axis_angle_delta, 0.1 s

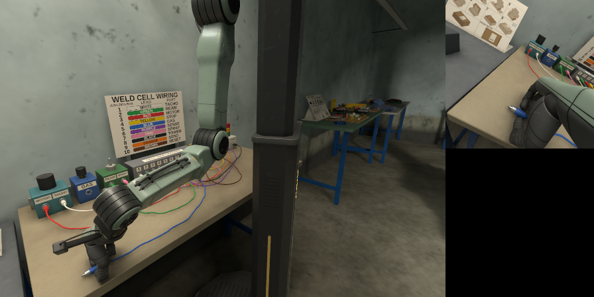R 277 386 -3, 6 12 -99, 90 -44 0, 11, tips 22 34 128, 23 78 130, 8 52 90, -13 48 79. Base. Camera -198 664 458, 36 -88 -30, -93 -37 -3

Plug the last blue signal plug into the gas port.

position: 0.0 0.0 -0.1; rotation: 0.47 0.77 0.44 0.1; gripper: 1.1; thumb: 0.0 0.0 0.0; index: 0.0 -0.1 0.1; middle: 0.0 0.0 -0.1; ring: 0.0 0.1 0.0
base: 0.0 0.0 0.0
